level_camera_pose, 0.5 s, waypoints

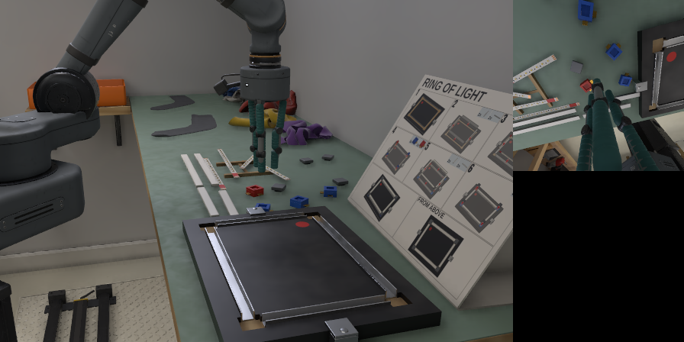R 18 300 1014, 0 100 0, 70 0 -72, 28. Base. Camera 381, 0 30 95, 100 0 0
R505575503500600500570500428028 B500500500

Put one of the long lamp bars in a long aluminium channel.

R485578549500600501568501427028
